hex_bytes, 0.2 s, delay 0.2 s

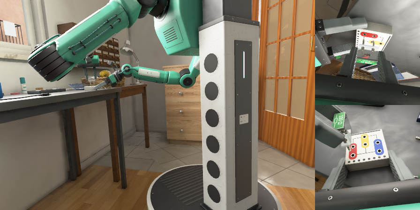R -364 32 1060, -88 44 -20, -22 0 97, 69. L -379 -32 1024, -12 84 53, -97 1 -22, 35. Camera 806, -1 15 99, 100 5 0

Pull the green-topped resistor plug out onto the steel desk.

80080080080080080075E8028417E187D81F6B3C5C
